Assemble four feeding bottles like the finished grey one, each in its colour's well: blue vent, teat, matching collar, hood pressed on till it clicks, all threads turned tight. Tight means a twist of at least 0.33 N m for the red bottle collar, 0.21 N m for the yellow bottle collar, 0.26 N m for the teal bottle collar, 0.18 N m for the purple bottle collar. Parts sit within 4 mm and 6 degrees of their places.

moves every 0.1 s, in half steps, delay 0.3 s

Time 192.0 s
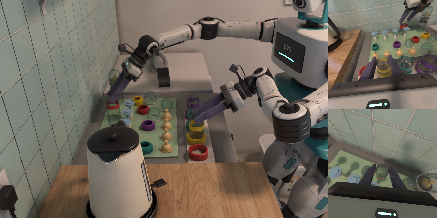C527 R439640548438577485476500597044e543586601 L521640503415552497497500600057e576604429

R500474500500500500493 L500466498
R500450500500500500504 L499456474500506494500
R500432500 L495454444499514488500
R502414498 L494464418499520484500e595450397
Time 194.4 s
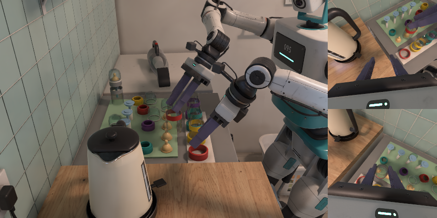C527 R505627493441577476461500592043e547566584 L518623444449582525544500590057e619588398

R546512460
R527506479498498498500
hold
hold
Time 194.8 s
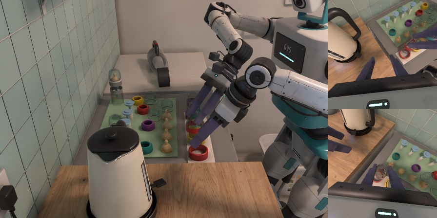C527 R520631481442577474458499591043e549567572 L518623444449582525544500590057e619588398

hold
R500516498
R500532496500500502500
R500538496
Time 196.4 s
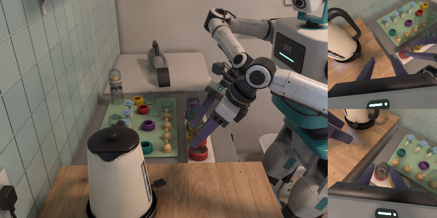C527 R521641479442577473458500591058e548572570 L518623444449582525544500590057e619588398

R475426525502502498500 L431514552500488502500
R452448546502504496500 L421516560500488502500
R435482567502504494500 L417518560500486502500
R426504576502504494500 L415518562500486502500
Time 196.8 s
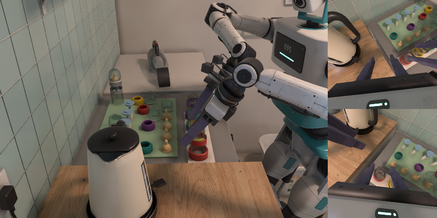C527 R518628482442577474458500591058e549565574 L507626452447582522538500593057e608588402

R424514578502506494500 L415518562500486502500e419492560
R424516578504506496500 L417518560500486502500
R426516578504506496500e495514552 L415514560500486504500
R426516578502506496500e497512550 L415516562500486504500
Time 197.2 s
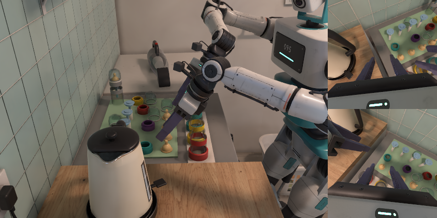C527 R503627498445580477462500592058e546567588 L489630465445582517528500596057e589587414

R426518578502506494500e498516546 L415518560500486504500
R426518578502506494500 L415518560500486504500
R426516576502506496500 L419518558500486502500
R426516578502506496500 L434512549500488502500
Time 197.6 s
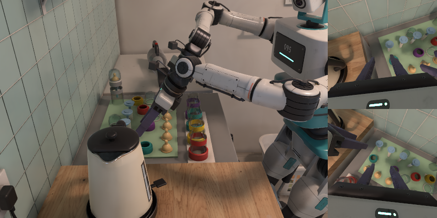C527 R487631515447582481466500594058e546570600 L471634479442581511518500598057e573587432

R424516578502506496500 L452508534498492504500
R426514576502506494500 L475504515
R430514574502506496500 L492502502500498502500
R443512561502504498500
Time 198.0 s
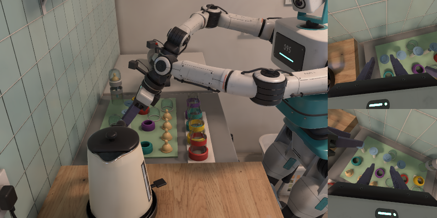C527 R472634530449584483469500595058e545574605 L457637489441581507511500599057e565588449

R458508544502502498500
R477504521
hold
R500500500
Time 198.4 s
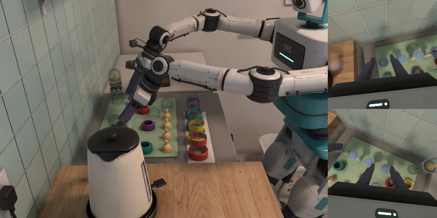C527 R457637546452587486472500596058e545579606 L455637490440580506509500600057e564589454

hold
R500498502500502500500
R500498500
R498510498 L500510502
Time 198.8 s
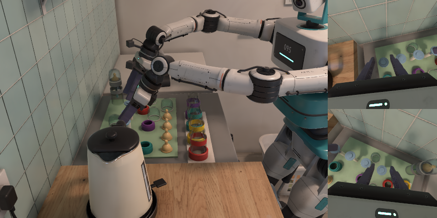C527 R456638547452587486472500596058e544579606 L455637490440580506509500600057e564589454

R498528498 L500526502
R498536500 L498536502
R498530500 L498530502
R500518502 L500520502
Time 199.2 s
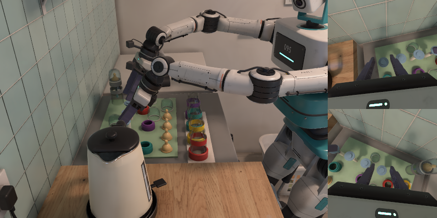C527 R456640546452587487473500596058e544581606 L455640490440580506509500600057e564590454

R500508500
R500502500
hold
R500500500500500500479 L500500500500500500479
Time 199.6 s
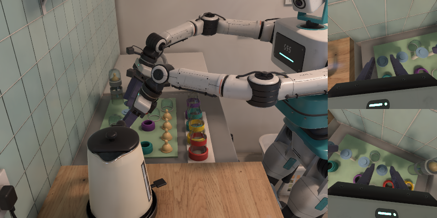C527 R456645547452587487473500596058e544583606 L455645491440580506509500600057e564592455

hold
hold
hold
hold
hold
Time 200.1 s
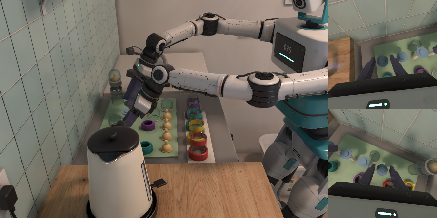C527 R456645547452587487473500596043e544583606 L455645490440580506509500600042e564592454

R500492500 L500492500
R500478500500500500495 L500478500500500500495
R500456500 L500458500
R500434500 L500438500
R508418498 L508422500
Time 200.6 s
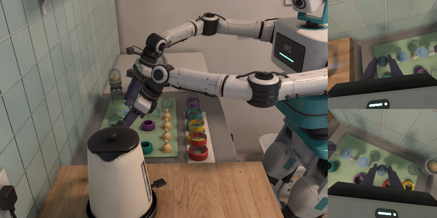C527 R456644547452587487473500596041e544582606 L455643490440580506509500600041e564591454

R522408493 L518410497
R547420484e515450513 L542418494500504500500
R577448474500498500500e517456529 L572444490500508498500
R595474469e518468535 L593470485500510498500
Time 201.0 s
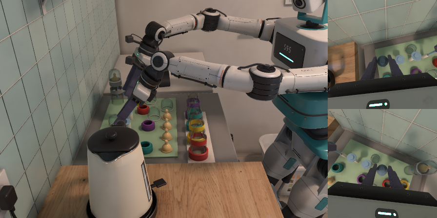C527 R457628546452587487473500596041e545574606 L456629490440580506509500600040e564583453

R600488467500498498500 L603488485500512498500
R602496467 L605496485500512498500
R602498465500496498500 L605498485502512498500
R602498465 L605498485502512498500
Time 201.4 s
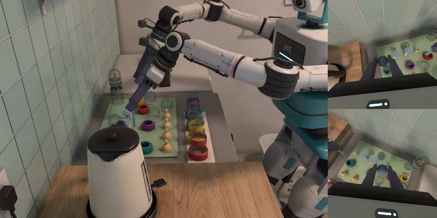C527 R471618541451586486472500596041e548567611 L470618488440580508514500599040e570579440

R604496465500498498500 L607500485500512496500
R604498465500496498500e510474492 L605500485500512496500
R604498465 L605498487500512498500
R593498469 L593498487500512498500e560500455
